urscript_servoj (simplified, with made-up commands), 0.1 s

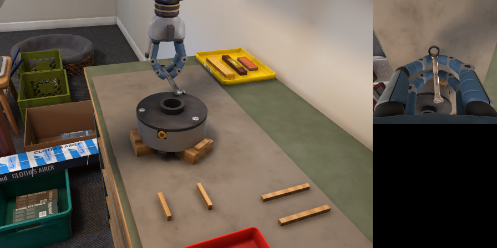R joints -35 40 69 1 71 39, 861 386 111, -1 0 -100, 100 -8 -2, 7, tips 18 -11 146, 18 12 145, -18 13 145, -18 -10 146. Torso joints 293. Base. Camera 617 -377 483, 31 77 -56, 94 -35 4
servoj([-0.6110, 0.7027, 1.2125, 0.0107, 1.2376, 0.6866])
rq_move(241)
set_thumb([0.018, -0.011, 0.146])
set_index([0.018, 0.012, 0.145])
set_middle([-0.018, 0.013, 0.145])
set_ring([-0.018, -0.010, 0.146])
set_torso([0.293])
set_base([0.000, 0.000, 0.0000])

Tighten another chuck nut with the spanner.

servoj([-0.6065, 0.7165, 1.1839, 0.0023, 1.2476, 0.7404])
rq_move(255)
set_thumb([0.019, 0.013, 0.133])
set_index([0.017, -0.014, 0.132])
set_middle([-0.018, -0.020, 0.126])
set_ring([-0.018, 0.021, 0.127])
set_base([0.000, 0.000, -0.0001])
